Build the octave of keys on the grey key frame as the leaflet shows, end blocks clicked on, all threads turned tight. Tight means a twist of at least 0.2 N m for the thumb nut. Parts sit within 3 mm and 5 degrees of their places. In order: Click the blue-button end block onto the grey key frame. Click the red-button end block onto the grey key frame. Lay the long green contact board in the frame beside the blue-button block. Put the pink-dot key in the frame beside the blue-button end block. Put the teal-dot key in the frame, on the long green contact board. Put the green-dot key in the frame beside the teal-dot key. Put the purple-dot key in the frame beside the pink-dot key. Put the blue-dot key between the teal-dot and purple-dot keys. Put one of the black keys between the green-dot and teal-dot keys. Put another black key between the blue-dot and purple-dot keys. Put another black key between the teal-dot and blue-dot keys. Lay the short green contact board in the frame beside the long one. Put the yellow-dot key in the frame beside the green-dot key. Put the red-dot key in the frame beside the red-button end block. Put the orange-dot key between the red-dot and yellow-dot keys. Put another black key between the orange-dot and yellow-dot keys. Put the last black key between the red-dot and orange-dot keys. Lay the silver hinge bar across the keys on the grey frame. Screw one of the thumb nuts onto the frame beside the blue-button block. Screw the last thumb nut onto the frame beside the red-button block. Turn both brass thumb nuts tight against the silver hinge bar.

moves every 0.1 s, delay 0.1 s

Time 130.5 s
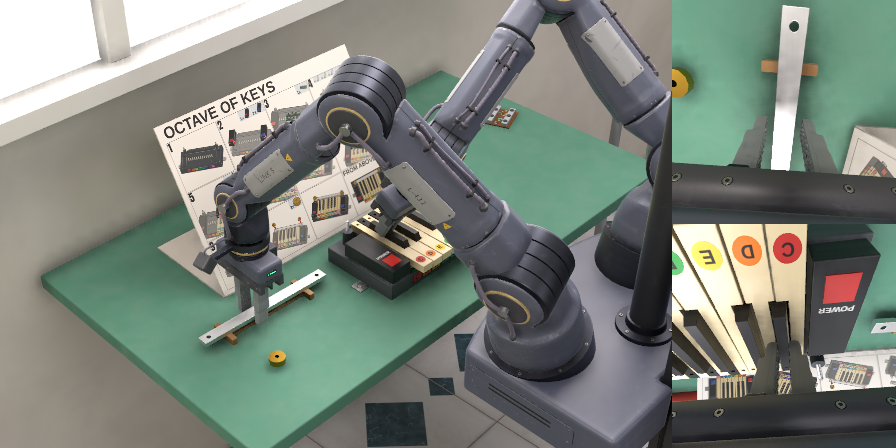C536 R520766611467588533429499430009e586669636 L467778572500600500432500573032e511663540

R501500500500500499508
hold
hold
hold
hold
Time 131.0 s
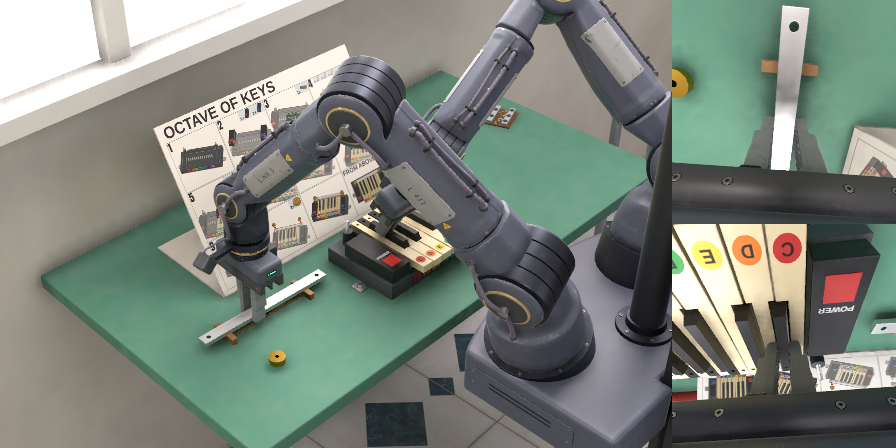C536 R520766611467589533429500430009e586669636 L467779572500600500432500573019e511663540

hold
hold
R501498500
R501490500 L501490501
R501479501 L501478501
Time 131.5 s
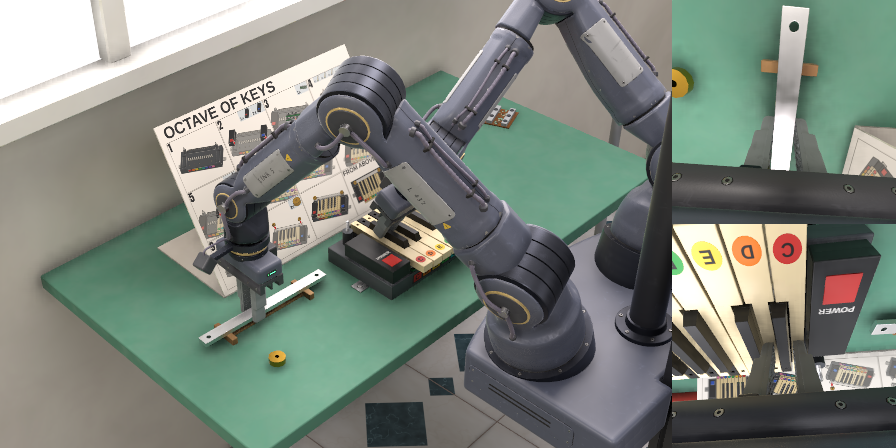C536 R520766611468589533429500430017e587668636 L467778572500600500432500573019e512663539

R504472510499501500500 L507464507
R508472522498501498500 L516455515501499499500
R512482540496502496500 L529457529502499498500
R516493555494503494522e531502534 L540466542
R518502565493503493500 L548478550
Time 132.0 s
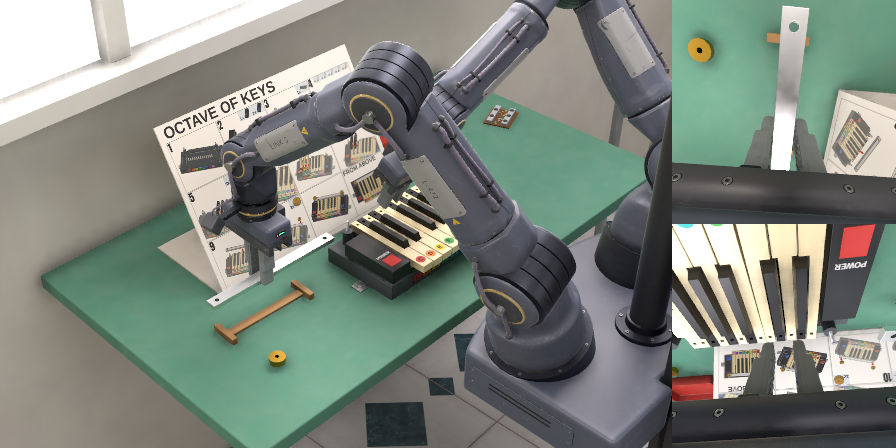C536 R523755620470590531428500431017e596664641 L473761578501600502431499573019e520656536

R519504566492503493500 L550485553500499500500
R519505566492504493500 L552490553
R518506564492504493500 L551493553499499500500
R517507561493503493500 L551494553e507502530
R515508559493503494500 L551494553500499501500e508504533
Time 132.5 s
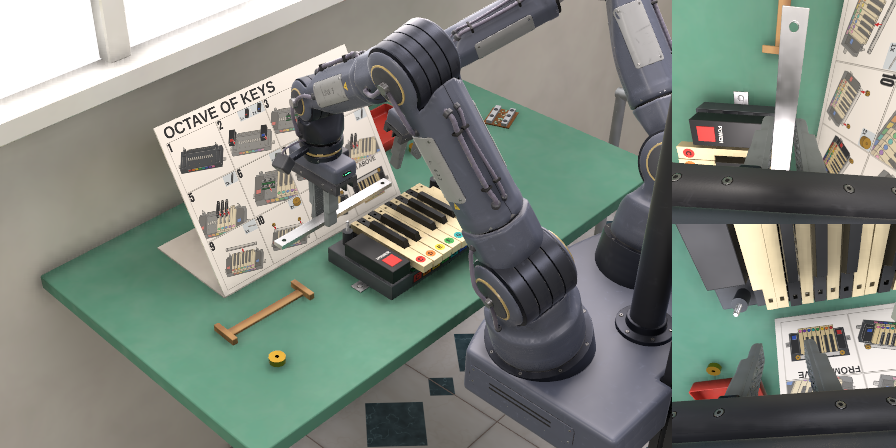C536 R532757658485597518423500436039e613670661 L501753608501600500430500572019e529653549

R512509557493503494500 L546499547500499501500
R509510557493504494500 L540506540
R506511556493504494500 L527514527
R504510551494504495500 L513519513
R503508540495503496500 L504515503
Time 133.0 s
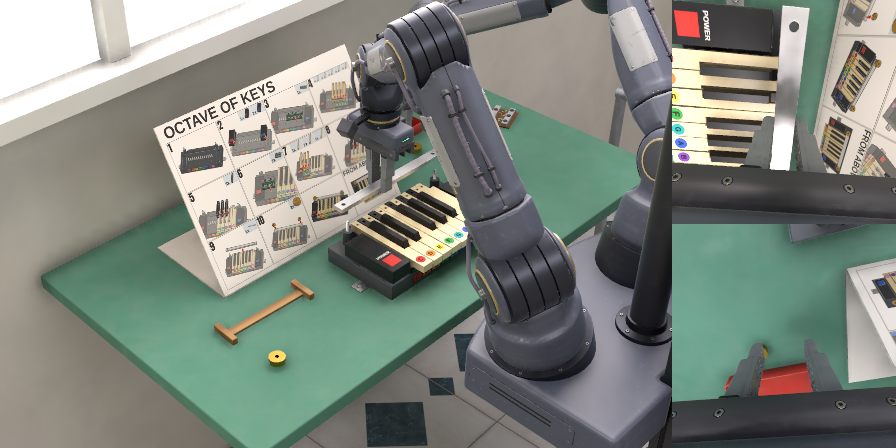C536 R537762685496600506420500440039e613680669 L520756628500600499430500571019e532656562

R501505526497502498500 L501506499500500500500
R501502513499501499500
R501500505
hold
hold
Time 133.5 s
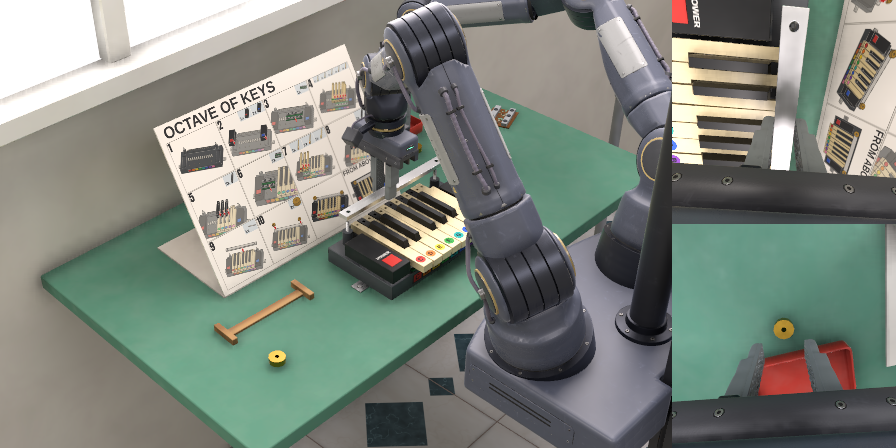C536 R538765698500600500418500443039e610688673 L521760629500600500430500571019e532657565

hold
R500499499
R499499498 L499500498
hold
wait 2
R501509499 L500505499
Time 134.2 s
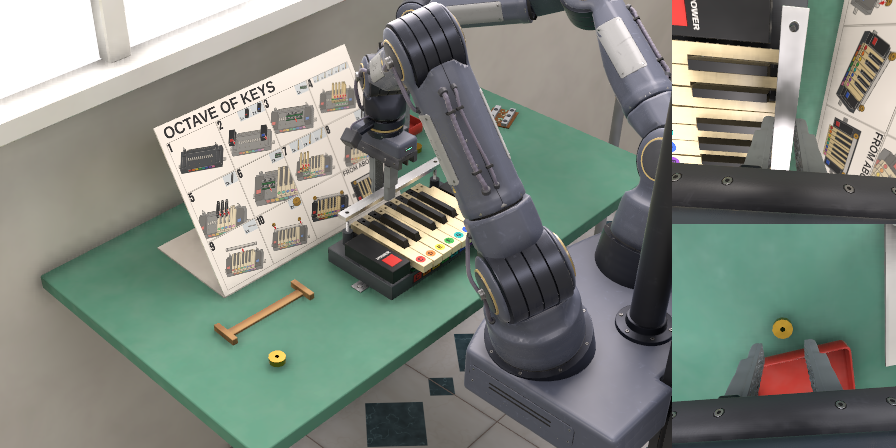C536 R538765698500600500418500443039e610688672 L520760629500600500430500571019e532657565

R502520499e499512506 L500510498
R502529499 L500512498
R502530499 L501511499501499500500
R501525498 L501510499
R501518499 L501509499
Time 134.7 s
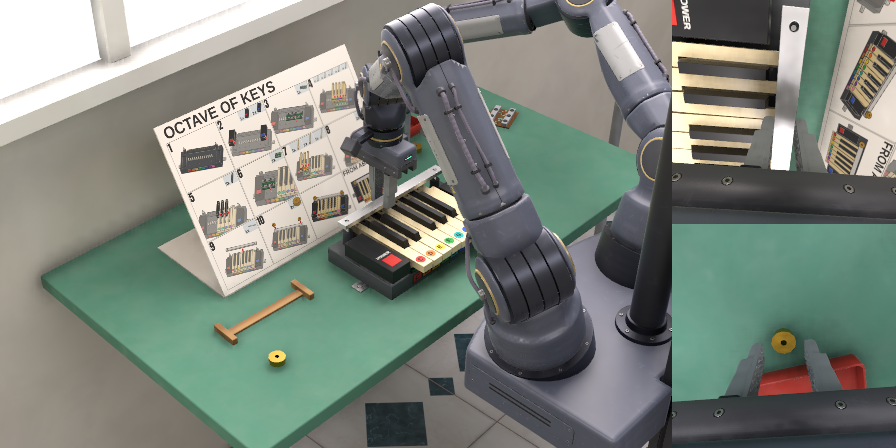C536 R538777698500600500418500443039e609694675 L520765629500600500429500570019e531659568

R500510499 L500505499
R500502499
hold
R501499499499500500500
hold
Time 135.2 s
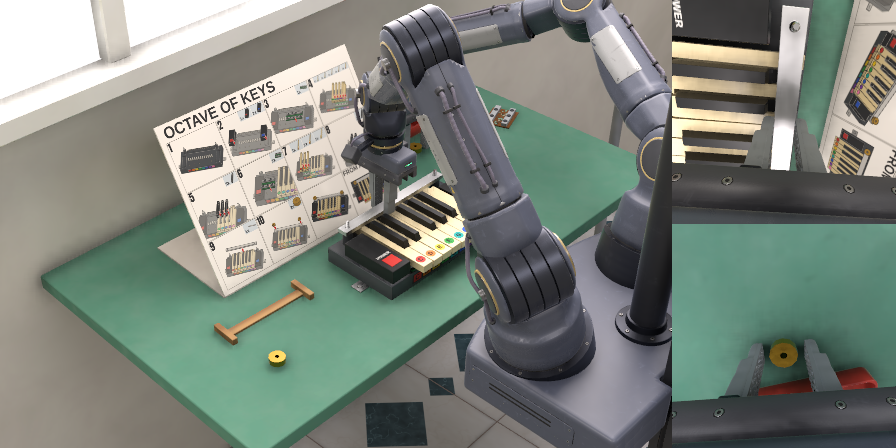C536 R538781698500600500418500443039e609695675 L520767628500600500429500570019e531659568

hold
R500499499501500500475 L501500500500500500510
L501500499500500500506
hold
L500500499
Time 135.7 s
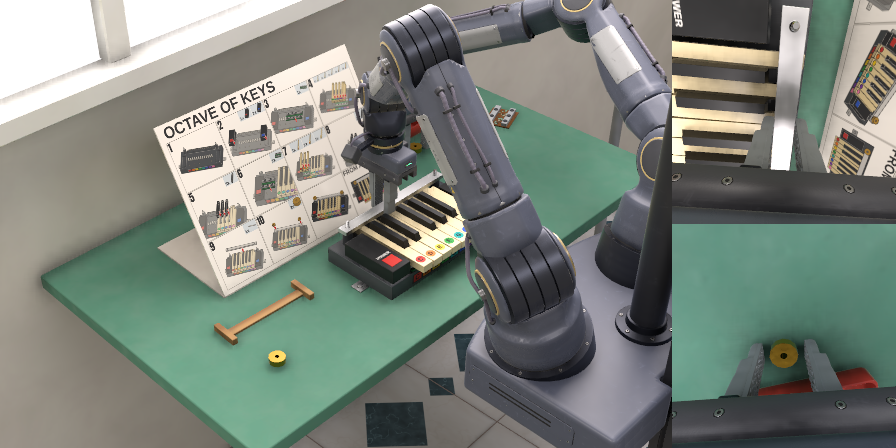C536 R538781698500600500418500443033e609696675 L520767629500600500429500570019e531659568

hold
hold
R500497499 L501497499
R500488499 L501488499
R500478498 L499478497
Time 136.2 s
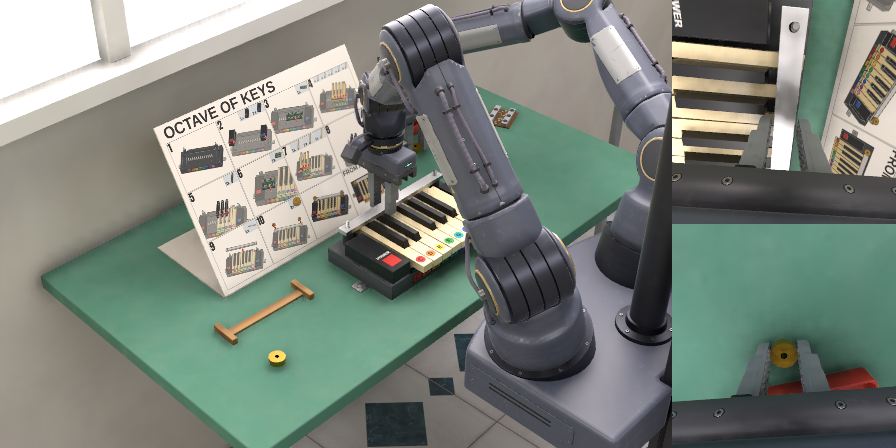C536 R538781698500600500418500443026e609695675 L520767628500600500429500570025e531659568

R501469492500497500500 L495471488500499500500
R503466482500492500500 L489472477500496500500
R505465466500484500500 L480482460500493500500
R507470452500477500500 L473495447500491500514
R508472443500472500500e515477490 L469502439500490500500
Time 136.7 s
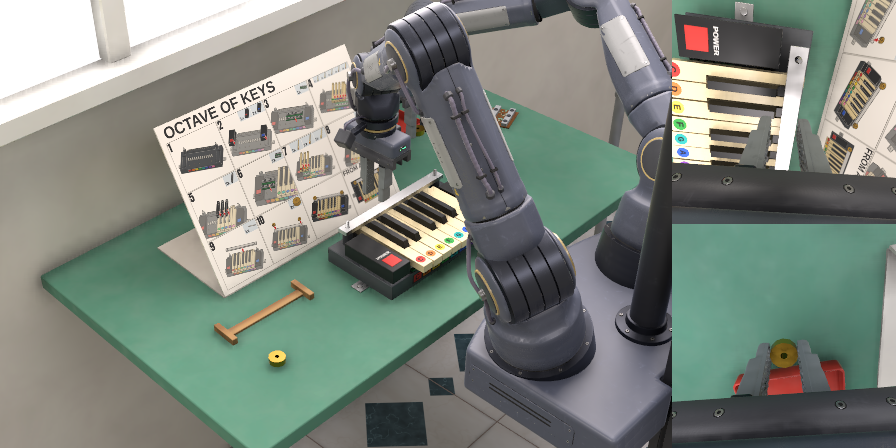C536 R539767691500600500425500434026e613686672 L516756620500600500425500567025e532653556

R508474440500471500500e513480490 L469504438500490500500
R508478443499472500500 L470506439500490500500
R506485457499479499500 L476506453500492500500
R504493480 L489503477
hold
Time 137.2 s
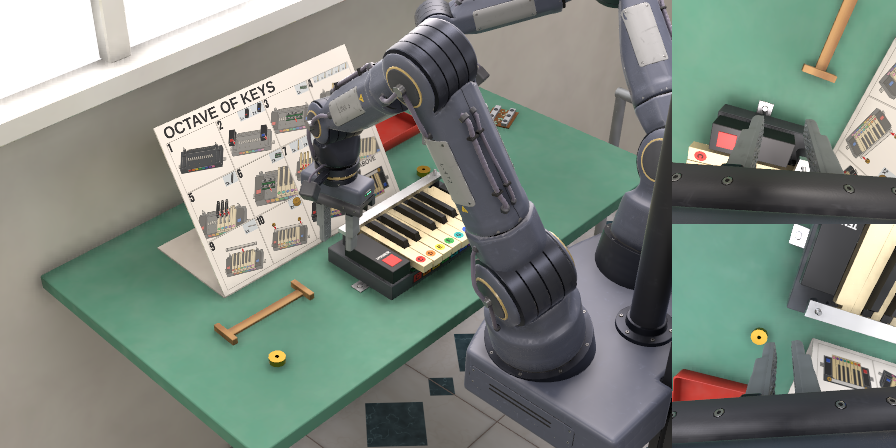C536 R543754663500600501464501407014e619675667 L500758590500600501415500553039e532650537

hold
R500506508500507500525 L496501489500498500500
R498513517500515500500 L489503477500496500500
R497521528500524500500 L480506462500494500500
R496523532500528501500 L475508452500492500500
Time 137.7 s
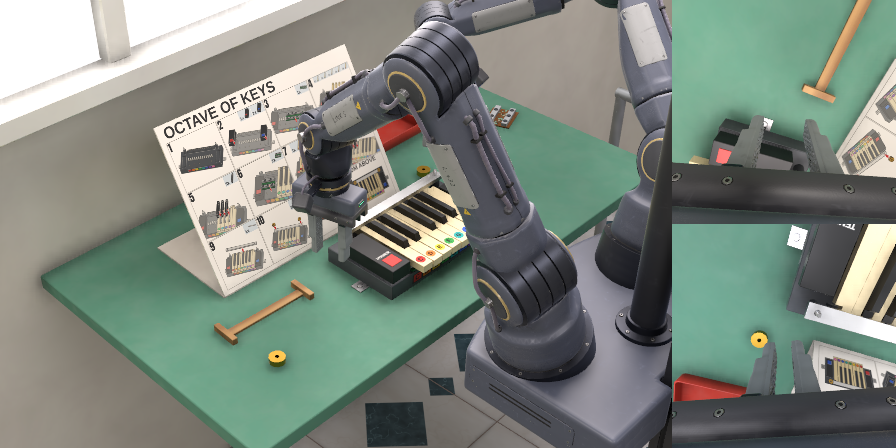C536 R543757665501600500456501410014e618676667 L497759584500600501413500550039e532650534

R497520527500523501500 L472509445500490500500
R498513518500515501500 L472509444500490500500
R500506509500508500500 L474508448499492501500
L477507453499493501500
L483505467500494500500
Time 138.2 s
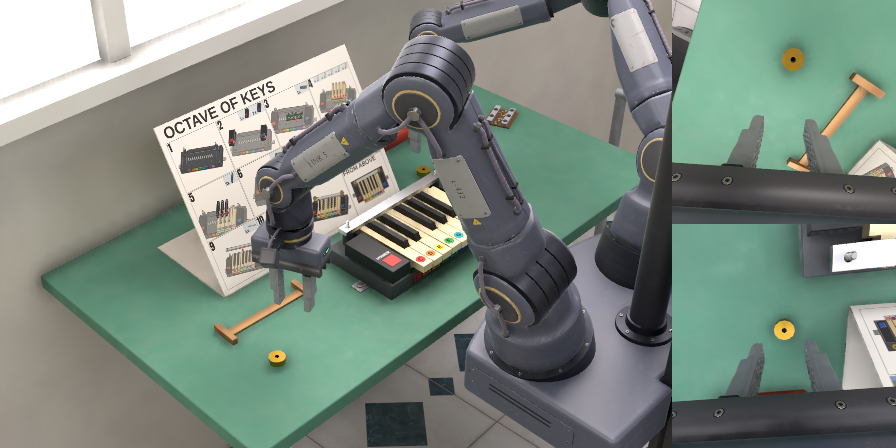C536 R541766677500600500428500430039e615681670 L483764557500600500407500536039e531651526

L489503479500496500500
L495501489
hold
hold
hold
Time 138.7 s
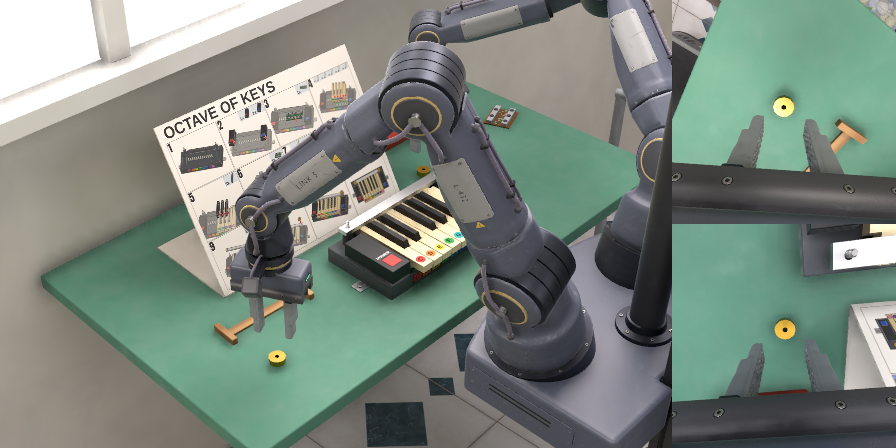C536 R541766677500600500428500431039e615681670 L478766547500600500405500530039e529652525

hold
hold
L502499501
R502500500
hold
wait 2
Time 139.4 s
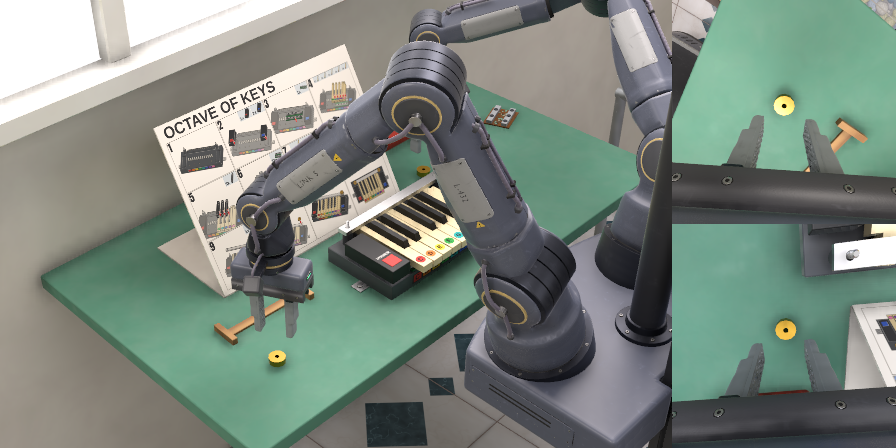C536 R541766677500600500428500431039e615681670 L478765547500600500405500530039e529651525

R500508498500504500500
R500518498500508500500
R500527498500509500500
R500529499501507500500
R501526499
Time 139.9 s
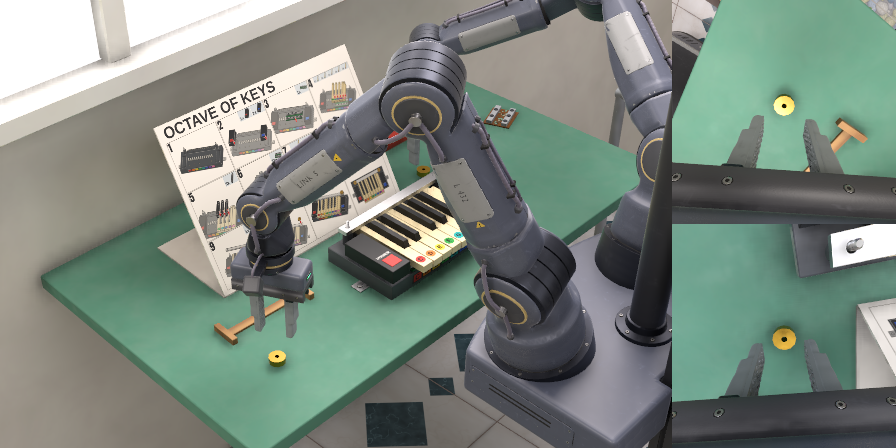C536 R541774677500600500421500438039e613684671 L478765547500600500405500530039e529651525

R501519499
R501509499500500501500
hold
R501499500
hold
